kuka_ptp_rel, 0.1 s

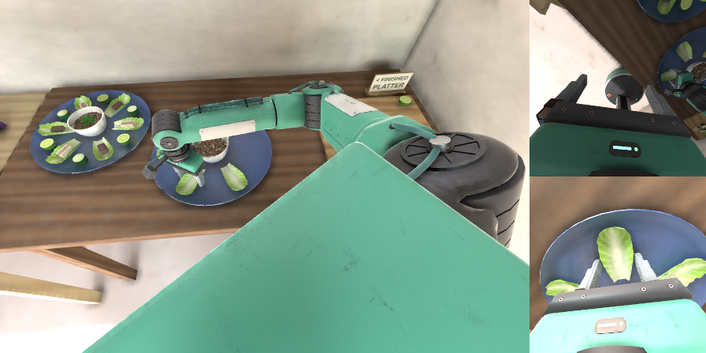R joints 57 32 -75 101 62 -91 -50, 544 -119 24, 0 1 -100, 91 42 0, 62. L joints 104 40 -89 94 101 -98 55, 609 203 350, 0 0 -100, 0 -100 0, 110. Torso joints 687. Head -40 58. Camera 109 -44 643, 40 -34 -85, -64 -77 0

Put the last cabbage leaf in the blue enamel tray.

R: PTP_REL {A1 0.81, A2 1.13, A3 0.86, A4 2.13, A5 1.26, A6 -1.48, A7 0.63}
